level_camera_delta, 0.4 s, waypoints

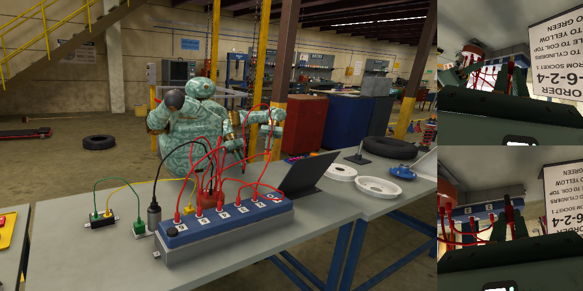R 140 451 1136, 46 70 -55, 78 -1 63, 15. L 279 406 1259, -20 71 -68, 96 0 -28, 11. Base. Camera 627, 2 31 95, 100 -6 0

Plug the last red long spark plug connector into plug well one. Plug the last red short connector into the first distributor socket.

R505501501500500500485 L502500505500500500489 B500500500
